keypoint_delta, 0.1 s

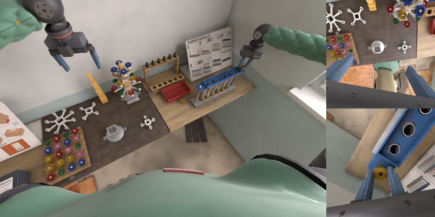R 515 621 707, 0 100 0, -96 0 26, 29. L -312 376 422, 0 100 0, 99 0 12, 110. Base. Camera 841, 0 85 52, 100 0 0

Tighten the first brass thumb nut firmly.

R500500499468500501532500501
